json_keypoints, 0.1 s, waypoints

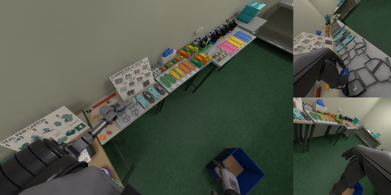R 296 -373 259, 0 0 -100, 100 0 0, 96, tips 15 -12 123, 26 105 124, 5 106 125, -16 106 122, -40 102 103. L 351 393 69, 5 12 -99, -97 25 -2, 12, tips 14 -27 124, 22 -64 126, 5 -44 69, -11 -41 61, -27 -38 55. Base. Head 32 64. Camera 213 33 957, 37 23 -90, 53 -85 0
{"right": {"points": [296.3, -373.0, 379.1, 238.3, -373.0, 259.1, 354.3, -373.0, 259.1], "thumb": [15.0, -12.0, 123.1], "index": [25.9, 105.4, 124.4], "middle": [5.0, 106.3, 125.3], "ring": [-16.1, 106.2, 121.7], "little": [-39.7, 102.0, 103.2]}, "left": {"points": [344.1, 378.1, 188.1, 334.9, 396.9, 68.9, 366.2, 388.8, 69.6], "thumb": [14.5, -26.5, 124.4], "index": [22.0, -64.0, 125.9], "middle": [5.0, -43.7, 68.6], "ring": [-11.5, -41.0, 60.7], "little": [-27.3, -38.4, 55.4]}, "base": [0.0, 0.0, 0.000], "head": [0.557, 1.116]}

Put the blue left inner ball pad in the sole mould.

{"left": {"points": [349.6, 376.1, 184.1, 341.6, 395.3, 65.5, 360.9, 390.3, 65.0], "thumb": [15.3, -31.7, 123.8], "index": [21.6, -59.9, 124.5], "middle": [5.0, -43.7, 68.9], "ring": [-11.4, -40.6, 60.9], "little": [-27.1, -38.5, 55.4]}, "base": [0.0, 0.4, -0.001], "head": [0.553, 1.116]}
